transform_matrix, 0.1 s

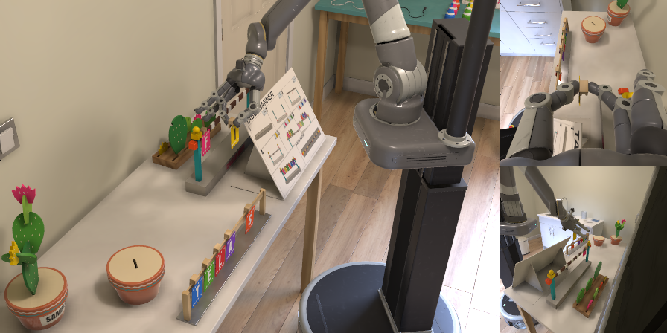R 533 -56 1097, 38 65 -65, 85 -52 -3, 9, tips 0 -17 175, 30 102 174, 0 15 177, -30 101 174. Base. Camera 663 1531 2001, -9 -82 -56, -99 11 1
matrix: 0.359 0.851 0.382 0.533 0.546 -0.524 0.654 -0.056 0.757 -0.026 -0.653 1.097; gripper: 0.009; thumb: 0.000 -0.017 0.175; index: 0.030 0.102 0.174; middle: 0.000 0.015 0.177; ring: -0.030 0.101 0.174
base: 0.000 0.000 0.000

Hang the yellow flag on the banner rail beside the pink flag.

matrix: 0.369 0.847 0.383 0.555 0.534 -0.530 0.659 -0.117 0.761 -0.039 -0.648 1.090; gripper: 0.000; thumb: 0.000 -0.001 0.168; index: 0.030 0.108 0.169; middle: 0.000 -0.012 0.164
